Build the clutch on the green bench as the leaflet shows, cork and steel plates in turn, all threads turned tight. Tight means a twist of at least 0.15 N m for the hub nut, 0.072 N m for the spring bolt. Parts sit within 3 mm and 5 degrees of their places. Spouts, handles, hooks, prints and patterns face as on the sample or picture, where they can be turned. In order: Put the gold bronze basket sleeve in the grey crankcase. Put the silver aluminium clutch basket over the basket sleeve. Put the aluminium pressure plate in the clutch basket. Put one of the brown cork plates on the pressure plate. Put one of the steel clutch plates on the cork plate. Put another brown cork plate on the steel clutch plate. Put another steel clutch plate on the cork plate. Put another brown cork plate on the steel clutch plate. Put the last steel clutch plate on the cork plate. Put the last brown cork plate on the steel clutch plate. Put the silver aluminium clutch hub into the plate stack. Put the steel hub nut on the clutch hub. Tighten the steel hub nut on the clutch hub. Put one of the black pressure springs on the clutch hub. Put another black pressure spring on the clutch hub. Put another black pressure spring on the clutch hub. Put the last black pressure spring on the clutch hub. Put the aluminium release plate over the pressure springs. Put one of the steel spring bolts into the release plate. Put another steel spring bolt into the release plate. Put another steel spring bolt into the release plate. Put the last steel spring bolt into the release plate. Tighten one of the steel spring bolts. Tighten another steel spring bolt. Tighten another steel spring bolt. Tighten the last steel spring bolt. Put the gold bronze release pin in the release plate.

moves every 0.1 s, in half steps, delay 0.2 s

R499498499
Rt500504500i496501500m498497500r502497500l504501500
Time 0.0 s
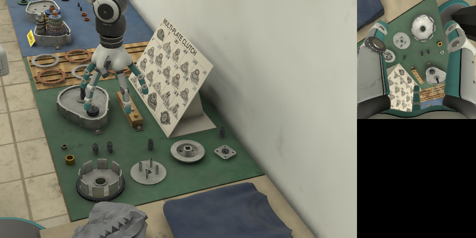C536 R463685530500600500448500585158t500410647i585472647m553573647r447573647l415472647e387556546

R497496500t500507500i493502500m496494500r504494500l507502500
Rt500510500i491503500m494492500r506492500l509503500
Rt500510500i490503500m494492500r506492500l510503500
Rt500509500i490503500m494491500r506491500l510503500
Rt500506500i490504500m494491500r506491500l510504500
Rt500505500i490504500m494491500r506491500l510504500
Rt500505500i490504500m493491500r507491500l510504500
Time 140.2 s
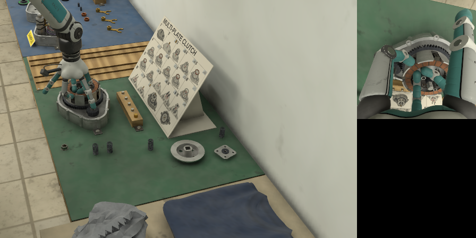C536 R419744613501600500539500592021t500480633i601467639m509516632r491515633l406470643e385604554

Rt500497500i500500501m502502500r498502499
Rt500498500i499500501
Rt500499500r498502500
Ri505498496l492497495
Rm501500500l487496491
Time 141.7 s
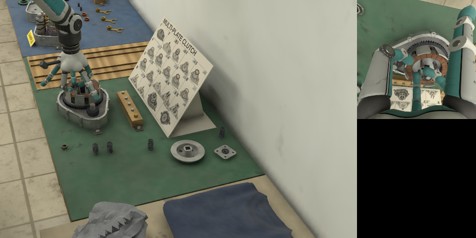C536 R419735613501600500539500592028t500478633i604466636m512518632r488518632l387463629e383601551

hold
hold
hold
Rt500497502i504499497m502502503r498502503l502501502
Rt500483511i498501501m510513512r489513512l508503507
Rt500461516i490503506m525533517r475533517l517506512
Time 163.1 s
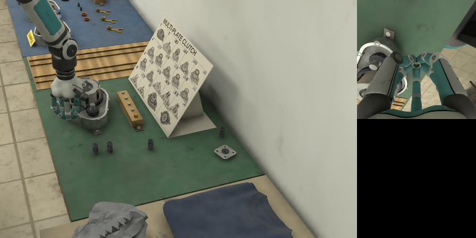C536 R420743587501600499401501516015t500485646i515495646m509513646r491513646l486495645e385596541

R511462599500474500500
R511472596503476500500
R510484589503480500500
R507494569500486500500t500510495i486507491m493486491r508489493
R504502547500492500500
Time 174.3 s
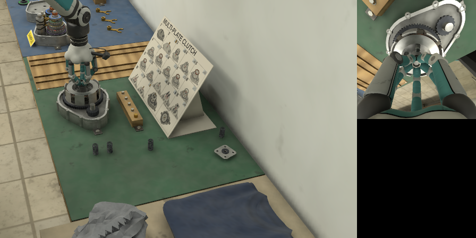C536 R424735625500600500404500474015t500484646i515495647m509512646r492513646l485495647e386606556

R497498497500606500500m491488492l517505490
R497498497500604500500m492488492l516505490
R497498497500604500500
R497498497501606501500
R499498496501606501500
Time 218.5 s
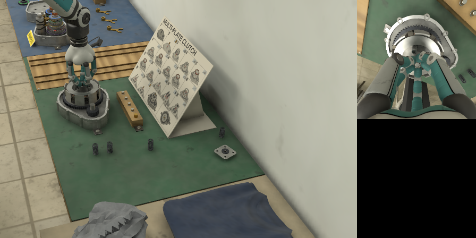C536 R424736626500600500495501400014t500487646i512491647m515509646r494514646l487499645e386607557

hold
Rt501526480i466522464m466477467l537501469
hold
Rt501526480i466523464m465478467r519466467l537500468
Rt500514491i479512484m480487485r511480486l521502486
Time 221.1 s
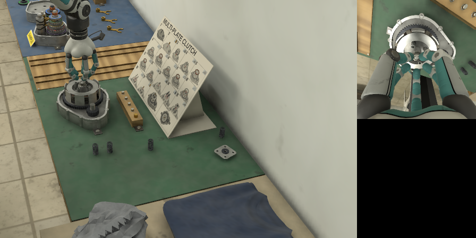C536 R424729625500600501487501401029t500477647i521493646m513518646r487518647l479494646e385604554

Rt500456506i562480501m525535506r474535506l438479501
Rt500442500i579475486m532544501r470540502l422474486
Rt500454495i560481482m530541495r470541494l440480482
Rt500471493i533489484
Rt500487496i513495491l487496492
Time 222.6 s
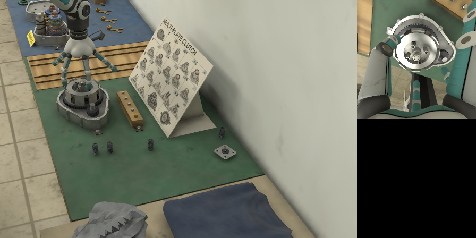C536 R424729625500600501487501401116t500441654i613464629m541556652r459556651l391465633e385604554

Rt500516496m489485499r511485499
Rt500513495m489485498r511485498
Rt500509495m490485497r511486497
Rm490486496r510486496
Rm491488496r509488496
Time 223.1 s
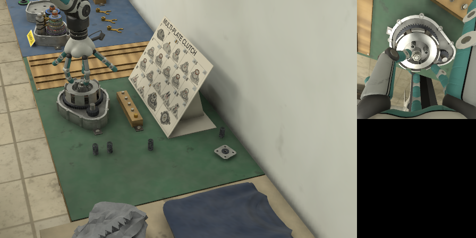C536 R424729625500600501487501401058t500472649i613464629m525534651r475534651l391465633e385604554

hold
R500498492t500502500m496495498
R504502479500502500500t500502499m498497498r502497498
R510506462500504500500t500509496i497501502m495493496r505493496l498500499
R514512449500506500500t500501500i500499500m500499500r500499500l496499496
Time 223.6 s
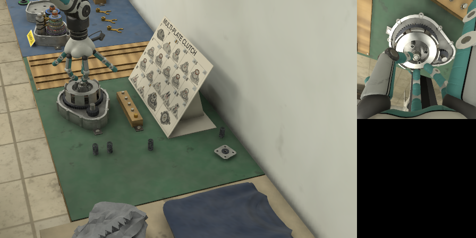C536 R424729624500600501487501401033t500476646i613464629m514520647r486520647l391465633e385604553

R517516435500506500500t500505498i498500502m497496498r503496498l498499498
R521518422500508500500t500508496i494502505m495493497r505493497l502500502
R523518415500510500500t500498501i501500499m501501501r499501501l498499499
R524518414499512499500t500494503m503504503r497504503
R523520412499512499500
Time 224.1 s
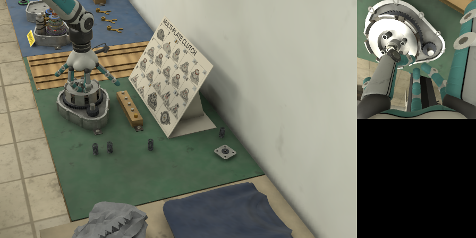C536 R428733611500600501482500402020t500483643i610464632m511515644r489515644l389464631e387600548

R524522414500512500500
R524522414500512500500
R524520414499512499500
R524520414499512499500
R524520414500510500500
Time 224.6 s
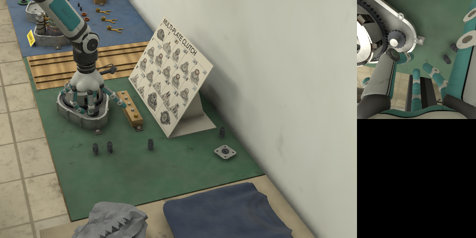C536 R436739586500600500470500405030t500477646i613463629m514519647r486519647l388464630e391597540

R523518418500510500500
R518516428499508499500
R514514443
R511510458499504499500
R506504472
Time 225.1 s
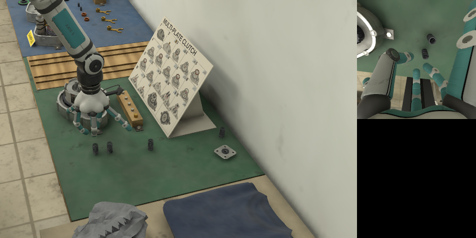C536 R442745565500600500462500408030t500477646i613463629m514519647r486519647l388464630e397596532

R503500486
hold
hold
hold
R500512497501500501500
R500528494
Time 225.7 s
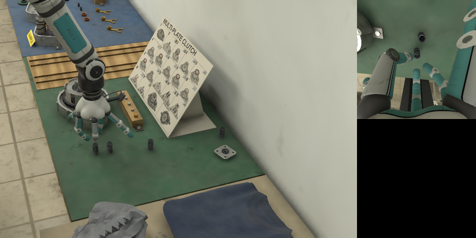C536 R444746560501600500460500408030t500477646i613463629m514519647r486519647l388464630e399597530

R501534496
R500532497500498500500
R497524497
R497516497500500500500
R497508497
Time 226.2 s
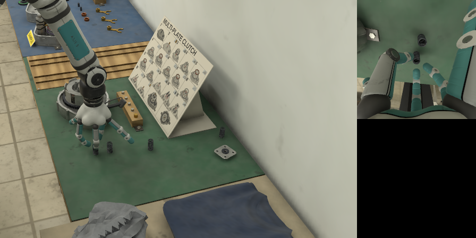C536 R444753560500600500461500408030t500477646i613463629m514519647r486519647l388464630e403601532

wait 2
Rt500501500m499498500r501498500
Rt500505500m497496500r503496500
hold
Rt500505500m497495500r503496500
Rt500505500m496495500r503495500
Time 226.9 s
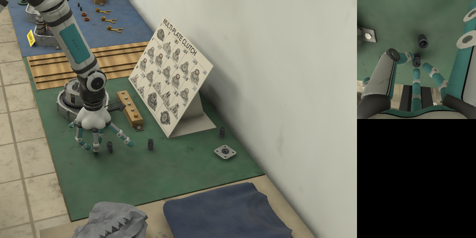C536 R444755560500600500461500408027t500478646i613463629m513517647r487517647l388464630e404602533

Rt500504500r503496500
Rt500503499i499500501m498497498r502497498
Rt500505496i495502504m497495496r503496496l502501502
Rt500507495i494502505m496494495r504495496l506502505
Ri494502505r503496497l508503507
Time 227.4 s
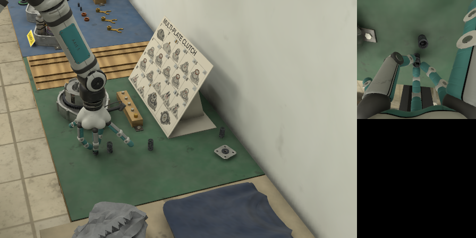C536 R444755560500600500461500408016t500484647i613463629m509513648r490513647l388464630e404602533

Rt500507497i494502505m496495497r503496498
Ri494502505l506502505
Ri494502504
R499496499i494502504m496494497l504501503
R500486500i494502504
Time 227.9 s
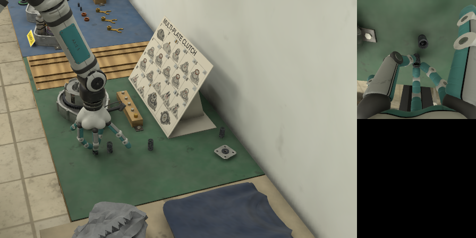C536 R444755560500600500461500408015t500485646i604466636m509512646r491512646l396466637e404602533

R499476501i493502504
R496470513500498500500i493502504
R493468527500496500500
R489460548500494500500i495502503
R486452562500492500500
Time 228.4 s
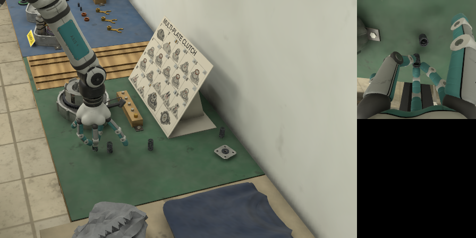C536 R443751561500600500461500408015t500485646i595469642m509513647r491512646l400467640e402600533

R484448575500488500500
R482450581501486501500
R480454585501486501500
R482456586500484500500
R480460588500484500500
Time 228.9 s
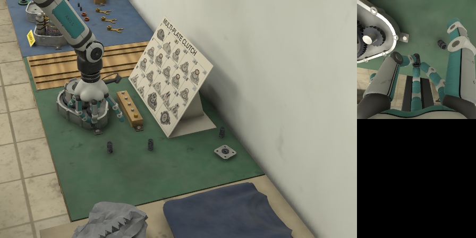C536 R440741577500600499468499405015t500485646i590471645m509513647r491512646l400467640e394597536

R480464590501486501500
R480466590501486501500
R482466589503486500500
R482472583501488499500
R483480574500490500500
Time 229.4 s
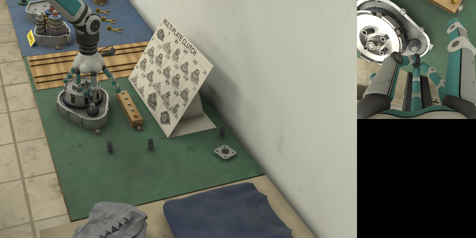C536 R434729604500600499483499401015t500485646i590471645m509512647r491512646l400467640e389598544

R486490557
R491494540503496500500
R494496520
hold
hold
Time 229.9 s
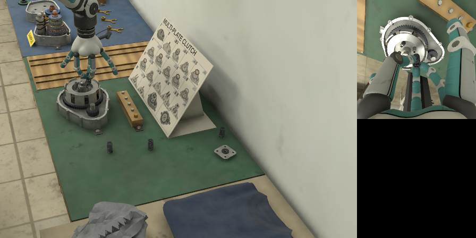C536 R431725622500600499491499400015t500485646i590471645m509512647r491512646l400467640e387603551

hold
R500498497
R500500497
R500506497
R501512496
R501516496
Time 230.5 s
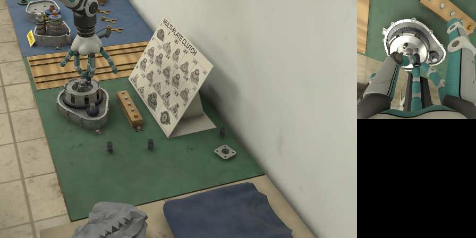C536 R430725623500600500491500400015t500485646i590471645m509512647r491512646l400467640e387603552

R499520496
R497528497t500507496m497493496r503496498
R499534499
R500530497
R500520497
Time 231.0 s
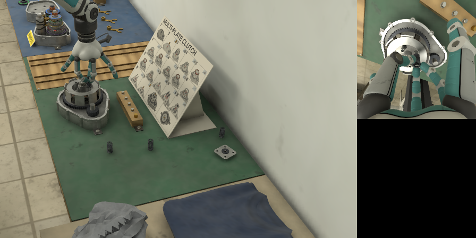C536 R431731623500600500491500400015t500485646i590471645m509512647r491512646l400467640e388605554

hold
Rt500508496m496493496
R500498497
hold
Rt500506497m497495497r503497498
Rt500502499m499498499r501499499
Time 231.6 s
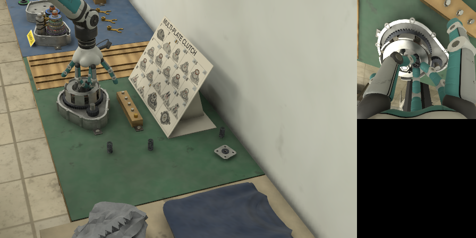C536 R431736623500600500491500400014t500485646i590471645m509512646r491512646l400467640e389608556

Rt500499500m501500500r500501500
Rm501500500
Rt500499500m501501500r499501500
hold
Rt500498500m501502500r499502500
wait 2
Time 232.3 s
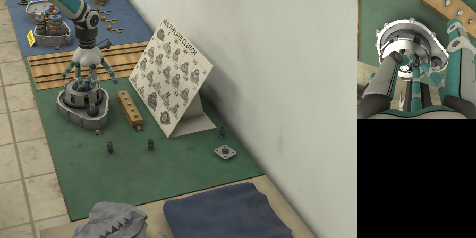C536 R431736623500600500491500400018t500483646i590471645m510513647r489514647l400467640e389608555

Ri511496493m501502500r499501500l494498495
Rt500499500i513496492l491497493
Ri513496492l493498494
Ri512496491
Ri510496492l495498495
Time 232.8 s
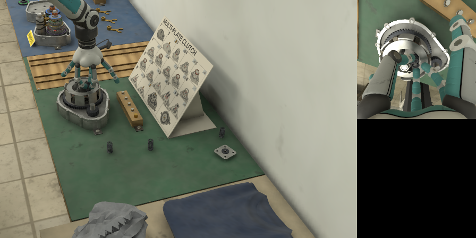C536 R431736623500600500491500400022t500481646i597469641m512516647r488515647l398467638e389608556

Ri509497493l494498495
R499496499
R500484497l497499497
R500474492i501500499
R509476469500496500500
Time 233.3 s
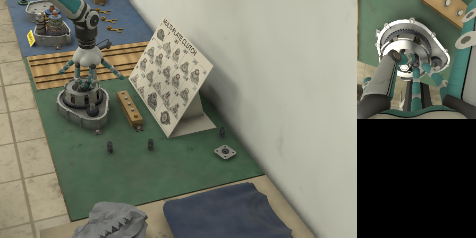C536 R431736623500600500491500400023t500480646i612464630m512516647r488516647l388464630e389608555

R521484445500490500500
R531496421500484500500l498499498
R537506407500480500500i502499498l498499498
R538512402500478500500
R538516402499478499500l496499496
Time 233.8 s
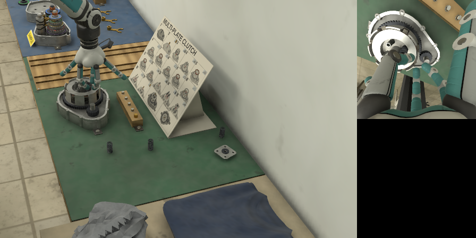C536 R435732612500600500498500400023t500480646i611464631m512516647r488516647l391464633e390602549

R537520404499476499500
R537522404500476500500
R537526404500476500500
R537530407499478499500
R533532414499480499500
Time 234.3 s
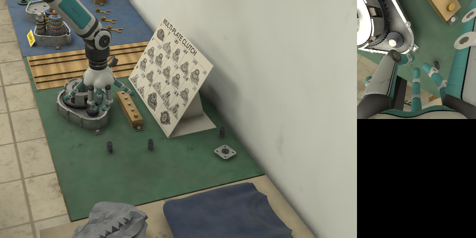C536 R445736589500600500518500402023t500480646i613463629m512516647r488516647l391464633e396599539

R528530424500484500500
R521524442500490500500
R516516459499494499500
R507506479499496499500
hold
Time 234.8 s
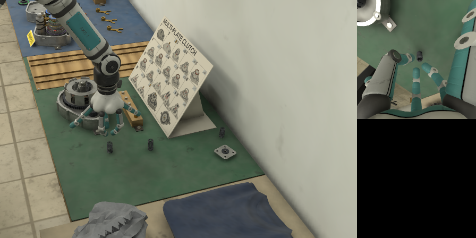C536 R454745566500600500535501406023t500480646i613463629m512516647r488516647l391465633e403601532

hold
hold
R499512496t500496500m502503500r498503500
R499526496
R499534496
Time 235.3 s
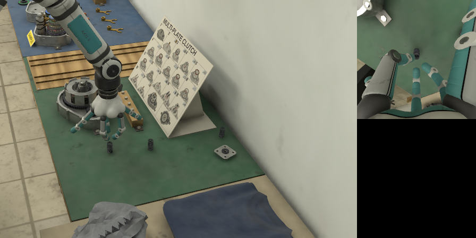C536 R455746564500600500537500407023t500480646i613463629m512516647r488516647l391465633e404601531

R500530497
R497524497
R499516499
R499508499
hold
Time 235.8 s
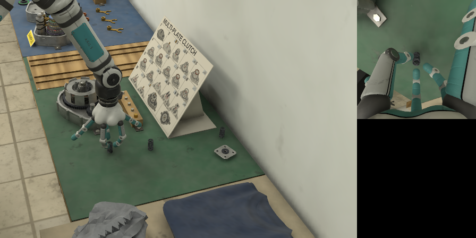C536 R455754563500600500537500407031t500477646i613463629m514519647r486518647l391465633e408605534

hold
R499498496t500501500m499498500r501499500
Rt500504500m497496500r503496500
Rt500508500
Rt500504500m497496500r503496500
Rt500504500m496496500r503496500
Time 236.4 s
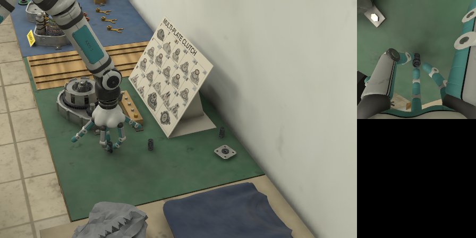C536 R455755563500600500537500407026t500479646i613463629m513517647r487517647l391465633e409606534

Rt500504500m497496500r503496500
Rt500503498i499500501m498498498r502498498l497499497
Rt500506497i497501503m497496497r503496497l499500499
Rt500508495i493502506m496494495r505494495l503501502
Ri492503507l505502504
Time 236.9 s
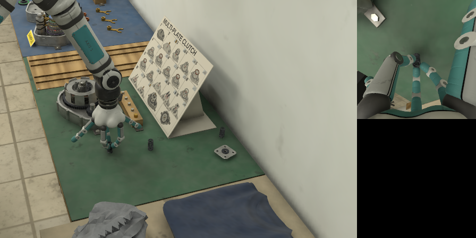C536 R455755563500600500537500407016t500484646i613463629m509513647r490513647l391465633e409606534

Ri493502506r504495497l505502504
Ri494502505m496495497l503501502
Ri494502505
R499496499i496501503
R499486499
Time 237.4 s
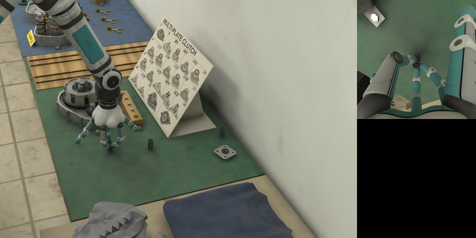C536 R455755563500600500537500407015t500485645i603466637m509513646r491512646l401468641e409606534

R497476500
R492470511500498500500
R483468525500494500500l497499498
R473460544500490500500
R463452557500486500500
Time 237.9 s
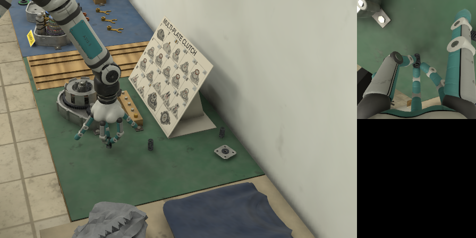C536 R454750565500600500538500408015t500485645i600467640m509513646r491512646l403469642e407604533

R459448566500482500500
R456448572501480501500
R453452575501478501500
R452458576500478500500
R450462578500478500500
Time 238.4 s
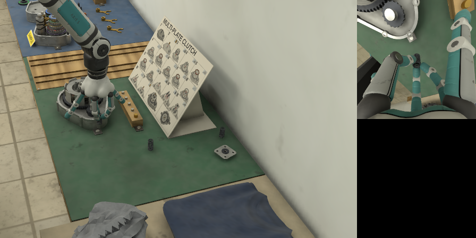C536 R444738582500600500552500414015t500485645i600467640m509513646r491512646l402468642e396598537

R452462579501478501500
R452464579501478501500
R452468579501480501500
R453474575501482501500
R458480565500486500500
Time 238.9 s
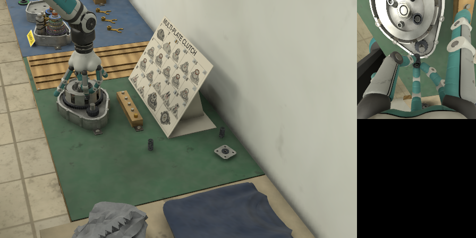C536 R431728604500600499568499427015t500485645i600467640m509513646r491512646l402468642e387597542

R466488551500490500500
R476494535501494501500
R489498517
hold
hold
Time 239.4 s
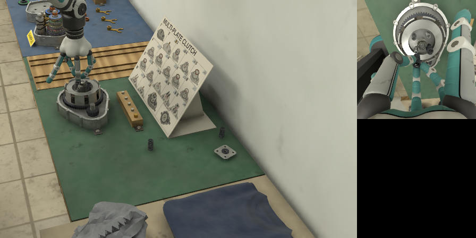C536 R422725619500600499575500434015t500485645i600467640m509513646r491512646l402468642e383599549

hold
hold
R499504499
R499512499
R499518499
R499522499501498499500
